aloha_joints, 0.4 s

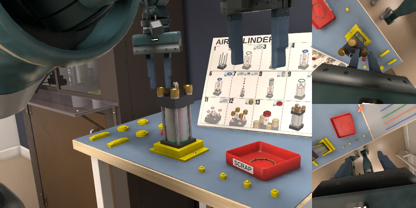R joints 126 62 -113 124 -72 89 -108, 362 -248 251, 1 0 -100, -23 -97 0, 78. L joints 116 19 -118 102 -68 68 107, 424 52 180, 0 0 -100, -57 82 0, 26. Torso joints 417. Base. Camera -113 -530 310, 65 73 -22, 73 -68 -8
[2.032, 0.332, -2.063, 1.786, -1.190, 1.185, 1.871, 0.24, 2.195, 1.076, -1.969, 2.162, -1.257, 1.547, -1.881, 0.71, 0.417, 0.000, 0.000, 0.000]

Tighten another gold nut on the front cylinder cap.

[2.041, 0.321, -2.091, 1.791, -1.187, 1.154, 2.092, 0.00, 2.195, 1.077, -1.969, 2.163, -1.257, 1.547, -1.881, 0.71, 0.417, 0.000, 0.000, 0.000]
